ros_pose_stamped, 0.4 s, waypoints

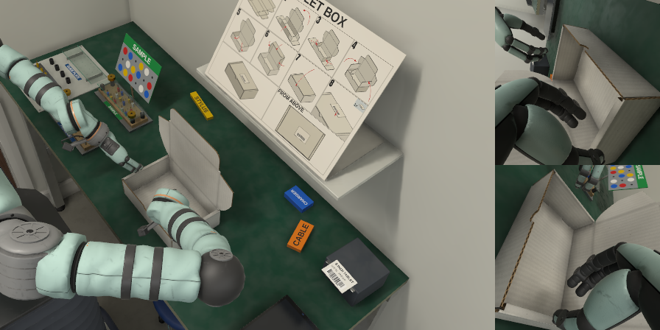R 419 -110 111, 25 -12 -96, 44 90 0, 27, tips 13 20 104, 18 59 105, 3 59 106. L 414 119 102, 52 6 -85, -11 99 0, 37, tips 12 -15 104, 18 -64 105, 4 -64 105. Base. Camera 11 -763 1216, 45 47 -76, 77 -63 6
right_pose: {position: {x: 0.4192, y: -0.1103, z: 0.1109}, orientation: {x: 0.223, y: 0.965, z: -0.033, w: 0.136}}
right_gripper: {position: 0.0269}
right_thumb: {thumb_x: 0.0127, thumb_y: 0.0199, thumb_z: 0.1042}
right_index: {index_x: 0.0180, index_y: 0.0593, index_z: 0.1051}
right_middle: {middle_x: 0.0032, middle_y: 0.0594, middle_z: 0.1056}
left_pose: {position: {x: 0.4137, y: 0.1187, z: 0.1017}, orientation: {x: -0.053, y: 0.960, z: 0.017, w: 0.274}}
left_gripper: {position: 0.0366}
left_thumb: {thumb_x: 0.0124, thumb_y: -0.0150, thumb_z: 0.1042}
left_index: {index_x: 0.0179, index_y: -0.0642, index_z: 0.1054}
left_middle: {middle_x: 0.0037, middle_y: -0.0643, middle_z: 0.1054}
base: {forward: 0.0000, left: 0.0000, turn_left: 0.000}

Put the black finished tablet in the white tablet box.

right_pose: {position: {x: 0.4194, y: -0.1101, z: 0.1107}, orientation: {x: 0.223, y: 0.965, z: -0.033, w: 0.136}}
right_gripper: {position: 0.0396}
right_thumb: {thumb_x: 0.0127, thumb_y: 0.0026, thumb_z: 0.1058}
right_index: {index_x: 0.0150, index_y: 0.0782, index_z: 0.1063}
right_middle: {middle_x: 0.0042, middle_y: 0.0405, middle_z: 0.0854}
left_pose: {position: {x: 0.4138, y: 0.1188, z: 0.1014}, orientation: {x: -0.053, y: 0.960, z: 0.017, w: 0.274}}
left_gripper: {position: 0.0368}
left_thumb: {thumb_x: 0.0127, thumb_y: -0.0150, thumb_z: 0.1043}
left_index: {index_x: 0.0178, index_y: -0.0637, index_z: 0.1053}
base: {forward: 0.0000, left: 0.0001, turn_left: 0.001}
